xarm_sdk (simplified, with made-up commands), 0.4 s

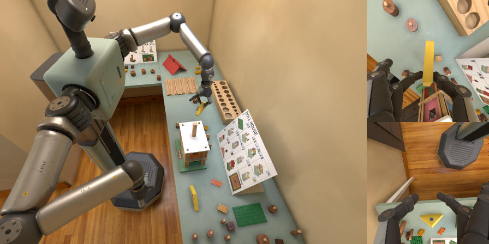R 299 -372 190, -1 0 -100, -26 97 1, 37, tips 0 -29 145, 23 102 129, 0 26 147, -23 101 131. L 559 239 219, 1 1 -100, 86 -50 0, 14, tips 0 16 144, 23 -78 145, 0 -15 146, -23 -88 141. Base. Camera 489 -596 1035, -4 63 -78, 100 9 2
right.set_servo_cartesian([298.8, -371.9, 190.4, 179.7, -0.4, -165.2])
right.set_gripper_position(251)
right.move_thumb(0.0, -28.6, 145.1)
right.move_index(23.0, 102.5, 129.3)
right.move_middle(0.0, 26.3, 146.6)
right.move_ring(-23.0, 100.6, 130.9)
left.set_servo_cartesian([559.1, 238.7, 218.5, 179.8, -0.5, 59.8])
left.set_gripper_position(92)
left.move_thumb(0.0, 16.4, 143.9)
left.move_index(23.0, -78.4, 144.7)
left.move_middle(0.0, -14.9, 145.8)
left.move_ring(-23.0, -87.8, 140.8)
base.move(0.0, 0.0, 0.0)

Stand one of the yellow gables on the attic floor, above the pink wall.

right.set_servo_cartesian([298.8, -372.0, 190.0, 179.8, -0.4, -165.2])
right.move_thumb(0.0, -28.3, 145.0)
right.move_index(23.0, 102.6, 129.5)
right.move_middle(0.0, 26.5, 146.5)
right.move_ring(-23.0, 103.1, 128.3)
left.set_servo_cartesian([527.2, 157.6, 274.4, 180.6, -0.5, 36.6])
left.set_gripper_position(3)
left.move_thumb(0.0, -2.9, 135.2)
left.move_index(23.0, -78.1, 144.8)
left.move_middle(0.0, 13.4, 130.2)
left.move_ring(-23.0, -88.9, 140.4)
